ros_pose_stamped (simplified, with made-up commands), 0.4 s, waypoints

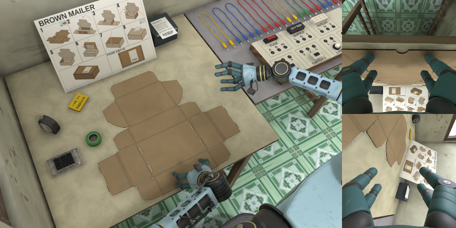R 608 -160 116, 59 72 -37, 24 29 93, 77, tips 19 -48 132, 19 45 133, -19 45 133, -19 -45 133. L 379 133 26, 58 -4 -82, 7 100 0, 91, tips 18 55 131, 19 -52 131, -19 -53 131, -19 53 131. Base. Camera 94 435 1098, 42 -30 -86, -53 -85 3
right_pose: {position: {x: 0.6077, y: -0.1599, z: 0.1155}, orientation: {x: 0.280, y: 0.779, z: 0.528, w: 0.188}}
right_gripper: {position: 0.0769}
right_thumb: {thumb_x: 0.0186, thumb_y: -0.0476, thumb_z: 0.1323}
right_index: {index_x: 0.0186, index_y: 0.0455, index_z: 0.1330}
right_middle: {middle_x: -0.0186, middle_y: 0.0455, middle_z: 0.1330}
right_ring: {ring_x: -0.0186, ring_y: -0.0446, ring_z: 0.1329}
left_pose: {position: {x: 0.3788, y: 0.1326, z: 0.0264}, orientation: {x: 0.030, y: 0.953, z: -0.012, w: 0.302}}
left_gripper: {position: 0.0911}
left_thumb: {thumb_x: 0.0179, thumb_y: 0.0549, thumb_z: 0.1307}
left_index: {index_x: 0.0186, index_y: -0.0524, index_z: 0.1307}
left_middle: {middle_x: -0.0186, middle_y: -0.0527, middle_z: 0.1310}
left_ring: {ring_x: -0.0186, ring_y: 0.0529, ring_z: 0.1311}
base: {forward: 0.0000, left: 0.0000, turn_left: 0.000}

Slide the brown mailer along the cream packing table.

right_pose: {position: {x: 0.6079, y: -0.1603, z: 0.0949}, orientation: {x: 0.281, y: 0.779, z: 0.528, w: 0.189}}
right_gripper: {position: 0.0752}
right_thumb: {thumb_x: 0.0186, thumb_y: -0.0467, thumb_z: 0.1310}
right_index: {index_x: 0.0186, index_y: 0.0473, index_z: 0.1311}
right_middle: {middle_x: -0.0186, middle_y: 0.0473, middle_z: 0.1311}
right_ring: {ring_x: -0.0186, ring_y: -0.0459, ring_z: 0.1310}
left_pose: {position: {x: 0.3448, y: 0.1087, z: 0.0220}, orientation: {x: 0.033, y: 0.953, z: -0.011, w: 0.300}}
left_gripper: {position: 0.0881}
left_thumb: {thumb_x: 0.0189, thumb_y: 0.0508, thumb_z: 0.1319}
left_index: {index_x: 0.0186, index_y: -0.0533, index_z: 0.1318}
left_middle: {middle_x: -0.0186, middle_y: -0.0532, middle_z: 0.1309}
left_ring: {ring_x: -0.0186, ring_y: 0.0534, ring_z: 0.1308}
base: {forward: 0.0000, left: -0.0001, turn_left: 0.000}
